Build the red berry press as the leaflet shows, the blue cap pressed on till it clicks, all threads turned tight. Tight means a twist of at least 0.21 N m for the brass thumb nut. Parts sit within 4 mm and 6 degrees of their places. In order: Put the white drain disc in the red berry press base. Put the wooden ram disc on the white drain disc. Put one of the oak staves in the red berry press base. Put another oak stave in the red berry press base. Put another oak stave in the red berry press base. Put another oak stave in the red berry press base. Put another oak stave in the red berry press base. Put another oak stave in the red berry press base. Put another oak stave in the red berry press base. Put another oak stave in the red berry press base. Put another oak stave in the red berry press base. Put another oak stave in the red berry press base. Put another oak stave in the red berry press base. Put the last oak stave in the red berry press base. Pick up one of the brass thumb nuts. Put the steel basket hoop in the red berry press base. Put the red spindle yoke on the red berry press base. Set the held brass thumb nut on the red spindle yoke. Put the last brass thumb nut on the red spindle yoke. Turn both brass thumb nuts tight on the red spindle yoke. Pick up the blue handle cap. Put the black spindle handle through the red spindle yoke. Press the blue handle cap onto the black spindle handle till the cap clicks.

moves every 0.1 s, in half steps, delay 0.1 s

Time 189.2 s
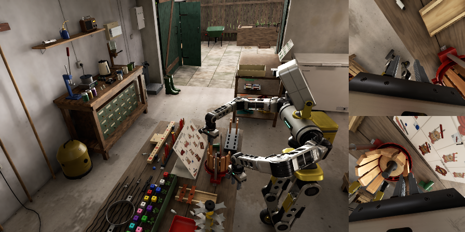C531 R546755564500600500434500575011e603699606 L572771478501600500457500590038e601680423

R500530500
R499530502
R500532500
R500530500
R500520500
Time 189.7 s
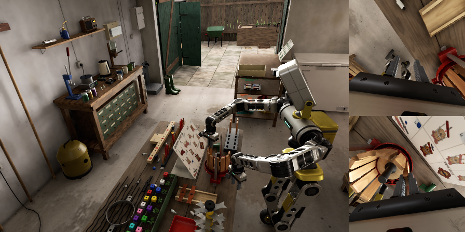C531 R546763563500600500434500575011e604703606 L572771478501600500457500590038e601680423

hold
hold
hold
R500500500500502500515
hold
hold
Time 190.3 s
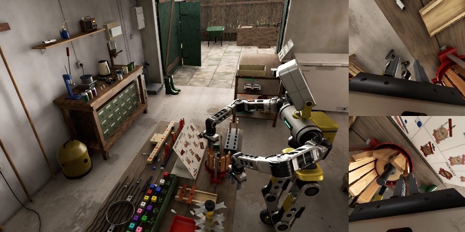C531 R546764563499600500435500576024e604703606 L572771478501600500457500590038e601680423

hold
R502482501
R503452503500498500500
R509436524500496500500
R523448556500492500503
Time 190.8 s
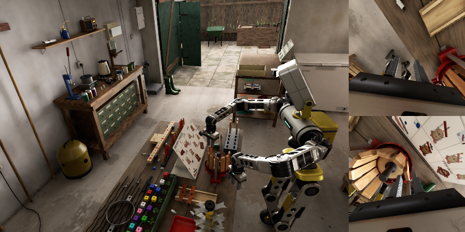C531 R546758564499600500434500575026e604701607 L572771478501600500457500590038e601680423

R535470583500488500500
R542492597500484500500e554490574
R543504600500484500500e559494570
R543508600501486498500e565494566
R546510599501486498500e567494560
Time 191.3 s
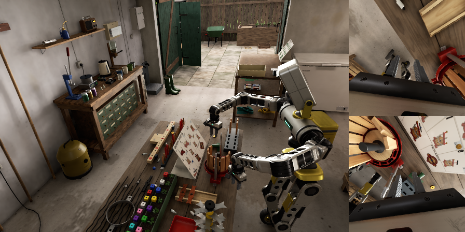C531 R557753590499600500425500566029e619697627 L572771478501600500457500590038e601680423

R548508598500484500500
R552508595500484500500
R554508594501484498500
R557508593501486498500
R561508590500486500500
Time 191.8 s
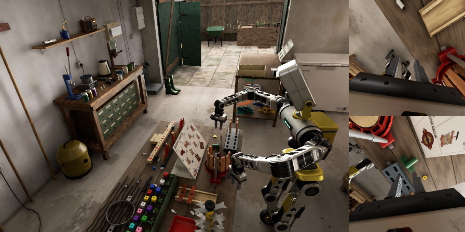C531 R572755616500600500416500554029e639696641 L572771478501600500457500590038e601680423

R564508587500484500500
R567506586500484500500
R567508585500486500500
R571508582501486498500
R572510580501484498500
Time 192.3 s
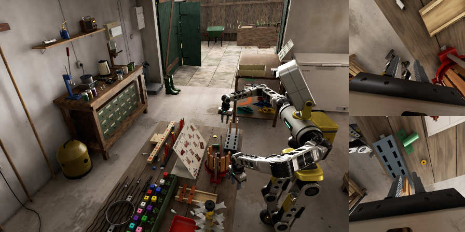C531 R590757639500600500409500542029e660692646 L572771478501600500457500590038e601680423

R570512579500484500500
R560526568502488501500
R542546549502492501500
R523558528
R509560510500498500500
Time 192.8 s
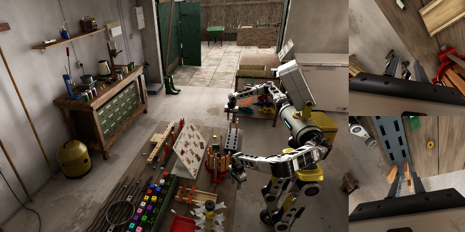C531 R603765654499600500406499533029e672690647 L572771478501600500457500590038e601680423

R502546501
R500522500
hold
R500498500
hold
R500498500500500500471
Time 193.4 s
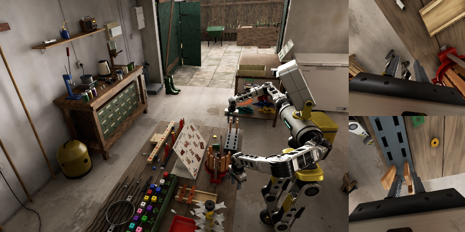C531 R604772654499600500405499532029e670691647 L572771478501600500457500590038e601680423

hold
hold
hold
R500484500
R500452500
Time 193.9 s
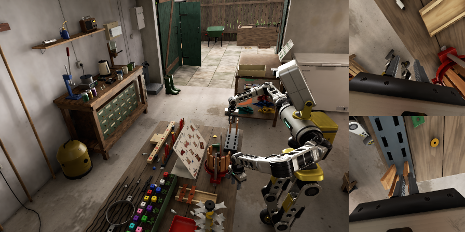C531 R604772654500600500405500532011e670690647 L572771478501600500457500590038e601680423

R496432485500498500500
R488432458500494500500
R481448430501490498500
R477472409501486498500
R473488398500484500500
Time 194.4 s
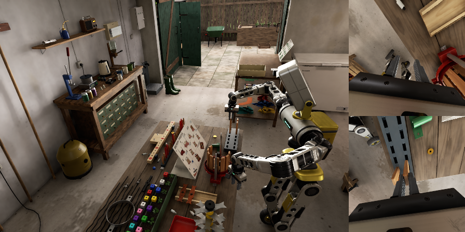C531 R601757644500600501404500527011e672689647 L572771478501600500457500590038e601680423

R472494396498484499500
R472494396498484499500
R472496396500484500500e438512497
R472494396500484500500e432506492
R472492396500484500500e426512485
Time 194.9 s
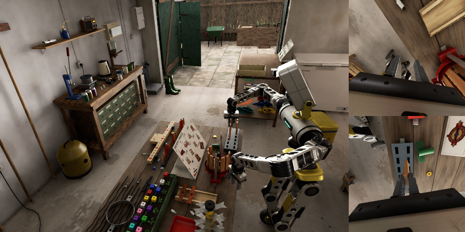C531 R593755616500600501401500513011e659693646 L572770478501600500457500590038e601680423

R473494394498486499500e425516482
R473496394498486499500e419514475
R472494396499484502500
R472492396500484500500
R472492396500484500500
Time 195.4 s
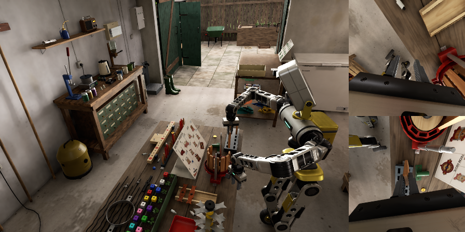C531 R586754588500600500400500498011e638696640 L572771478501600500457500590038e601680423

R472494396500484500500
R472494396499484502500
R472492396497484501500
R476500411498486499500
R484514438500490500500
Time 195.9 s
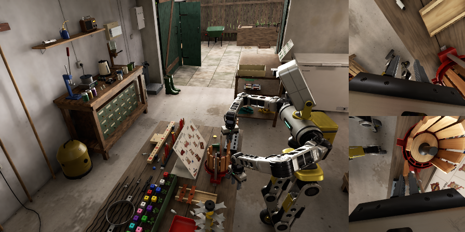C531 R577752558500600500401500483011e612699620 L572771478501600500457500590038e601680423

R491518465
R498510486
R499502497
hold
hold
R499510502
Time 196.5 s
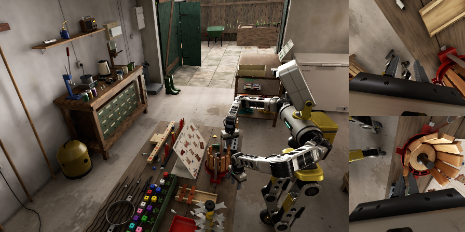C531 R576755553500600500402500481011e610701617 L572771478501600500457500590038e601680423

R499522502498498499500
R499530502e504508502
R500532500e501506498
R500532500
R500530500
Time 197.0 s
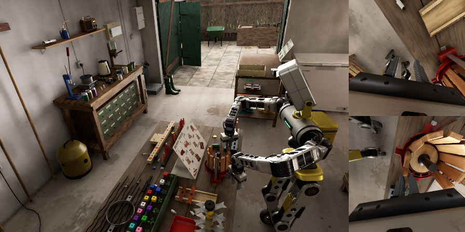C531 R576761553500600499402500480011e610702617 L572770478501600500457500590038e601680423

R500518500
hold
hold
R500500500
R500500500500500500515
hold
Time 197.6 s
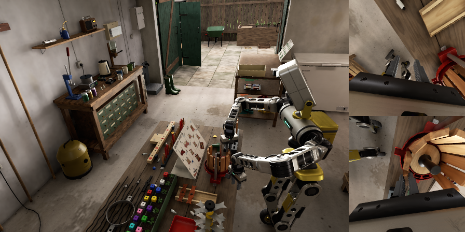C531 R576764553500600499402500480011e610704617 L572771478501600500457500590038e601680423

hold
hold
R500494500
R501466503500502500500
R504438511
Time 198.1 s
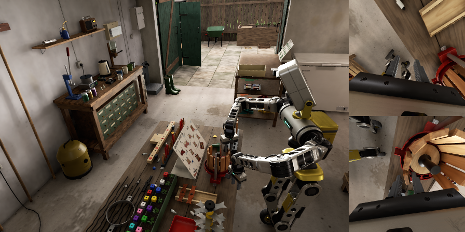C531 R576763553500600499402500480026e610704617 L572771478501600500457500590038e601680423

R517436540500506500503
R529450572501510498500
R537470593500514500500
R542484602500516500500
R544494603500516500500
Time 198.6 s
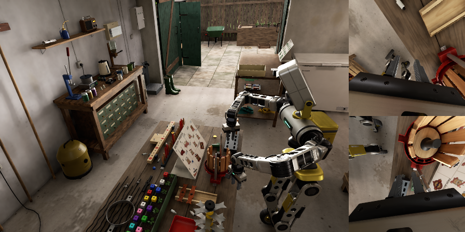C531 R583750570500600499401500489026e620698628 L572771478501600500457500590038e601680423

R544498603501516498500
R542500604501516498500
R542504604500516500500
R542510604502516501500
R542514602503516499500
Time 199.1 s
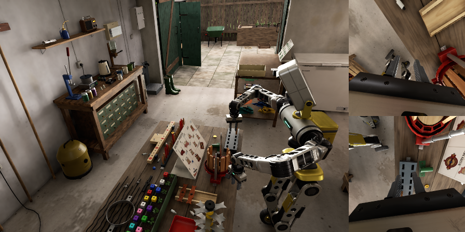C531 R594750597500600499400500504029e646695643 L572771478501600500457500590038e601680423

R540518601501516498500
R540524601500516500500
R542528602500516500500
R540532601500516500500
R539534598500516500500
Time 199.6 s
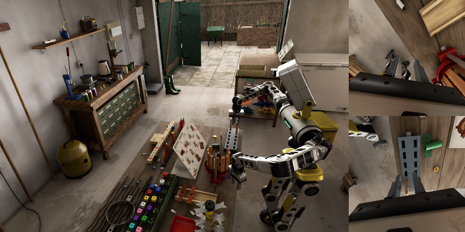C531 R607757627500600499402500520029e674688647 L572770478501600500457500590038e601680423

R540534597502516501500e548490495
R539536594502514501500e536496494
R534540585500514500500
R524550554
R508552521
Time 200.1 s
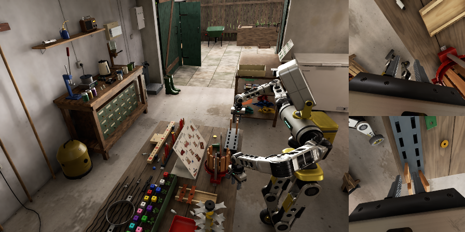C531 R616768650500600499405500532029e682686646 L572770478501600500457500590038e601680423

R499534502
hold
R500500500502502501500
hold
hold
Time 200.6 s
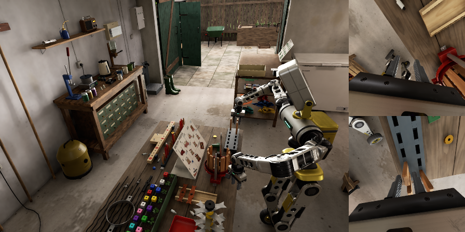C531 R616772650499600500405499532029e681686646 L572771478501600500457500590038e601680423

R501500498500500500471
hold
R500500500
hold
R500494500
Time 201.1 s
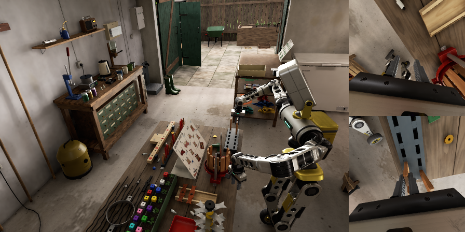C531 R616772650500600500405500532011e681686646 L572771478501600500457500590038e601680423

R500468500
R496440498500500500500
R489418491500504500500
R476412481500508500500
R455434463500516500500
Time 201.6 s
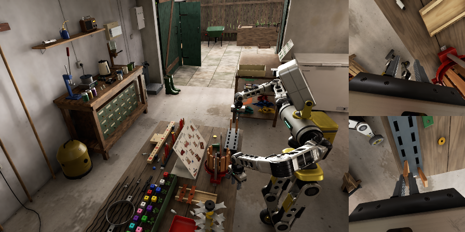C531 R614756648500600500406500535011e684685645 L572770478501600500457500590038e601680423

R433464444500522500500
R422486435500526500500
R419496431498528499500
R419500431498530499500
R419500431500530500500
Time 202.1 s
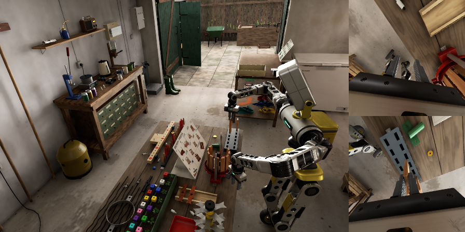C531 R594751631500600500417500556011e664691647 L572770478501600500457500590038e601680423

R421498432500528500500e407516487
R421498432499528502500
R421498432499530502500
R421500432500530500500
R422500430500528500500
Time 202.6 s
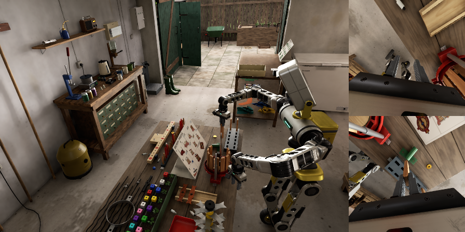C531 R573751613500600500436500577011e639695640 L572770478501600500457500590038e601680423

R425500427500528500500
R435500421501530503500
R447500413501532503500
R462500404500530500500
R475498399498530499500e446500450
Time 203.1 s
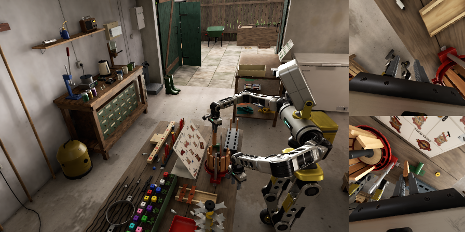C531 R556751591500600500459500591011e618698627 L572771478501600500457500590038e601680423

R487498396500530500500
R494500401500528500500
R498512425500520500500
R500522452497514501500
R499518478
